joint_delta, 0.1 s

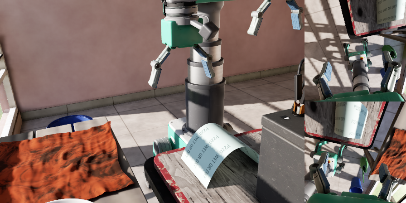R joints 136 -3 -4 119 17 -19 -17, 427 -302 788, -1 0 -100, 0 -100 0, 116. L joints 111 3 69 101 109 68 -90, 400 -35 865, 0 0 -100, 0 -100 0, 116. Torso joints 224. Camera 952 -550 975, -88 29 -37, 34 94 -6

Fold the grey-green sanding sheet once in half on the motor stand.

R441467507399509461531500
